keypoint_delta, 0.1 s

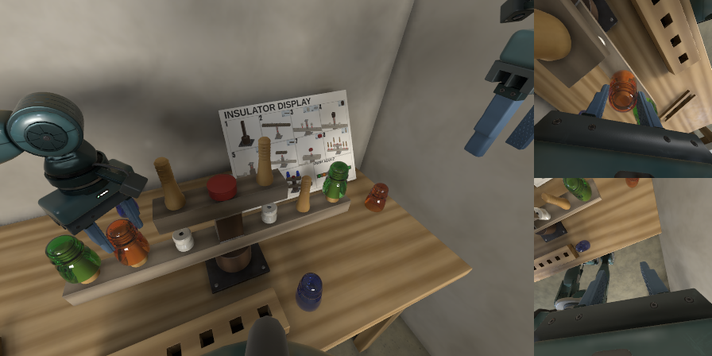R 298 155 257, 0 100 1, 97 0 24, 59. L -255 336 250, 0 100 0, -47 0 -88, 47. Base. Head 0 40. Camera 532, 0 64 76, 100 0 0

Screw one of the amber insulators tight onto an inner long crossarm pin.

R500500500 L499501500485499525516500471 E501501
